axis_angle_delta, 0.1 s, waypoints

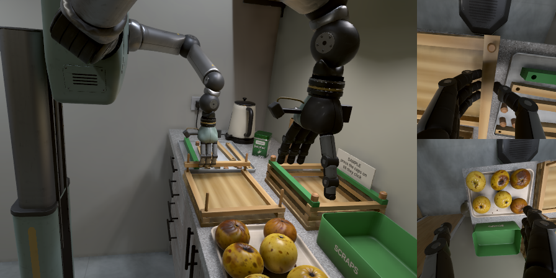R 505 -454 301, 0 0 -100, 0 100 0, 126, tips 0 -75 145, 23 74 147, 0 74 147, -23 74 147. L 432 138 72, 1 -7 -100, -5 100 -7, 16, tips 0 19 144, 23 -15 146, 0 -15 146, -23 -15 146. Base. Camera 198 -934 521, 21 93 -31, 98 -19 8

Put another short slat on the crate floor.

right position: 0.0 0.1 0.0; rotation: -0.58 -0.81 0.00 0.1; index: 0.0 0.0 0.0; middle: 0.0 0.0 0.0; ring: 0.0 0.0 0.0
left position: 0.0 0.0 -2.1; rotation: 0.17 0.11 0.98 0.4; gripper: 0.2; thumb: 0.0 -2.5 -1.2; index: 0.0 1.3 -0.5; middle: 0.0 1.2 -0.5; ring: 0.0 1.2 -0.5
base: 0.0 0.0 0.0
